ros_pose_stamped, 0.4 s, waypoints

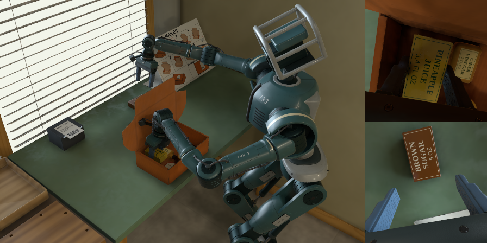R 606 -451 113, 15 15 -98, 72 -69 1, 82. L 533 40 66, 17 -14 -97, -64 -77 0, 47. Base. Camera 447 1305 1165, -2 -80 -60, -100 2 0
right_pose: {position: {x: 0.6061, y: -0.4515, z: 0.1134}, orientation: {x: -0.914, y: -0.390, z: -0.101, w: 0.039}}
right_gripper: {position: 0.0823}
left_pose: {position: {x: 0.5332, y: 0.0405, z: 0.0661}, orientation: {x: 0.934, y: -0.340, z: 0.107, w: 0.038}}
left_gripper: {position: 0.0474}
base: {forward: 0.0000, left: 0.0000, turn_left: 0.000}

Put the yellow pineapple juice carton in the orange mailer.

right_pose: {position: {x: 0.6060, y: -0.4515, z: 0.1125}, orientation: {x: -0.915, y: -0.387, z: -0.105, w: 0.039}}
left_pose: {position: {x: 0.5347, y: 0.0392, z: 0.0240}, orientation: {x: 0.935, y: -0.336, z: 0.109, w: 0.041}}
left_gripper: {position: 0.0624}
base: {forward: -0.0001, left: -0.0004, turn_left: 0.001}
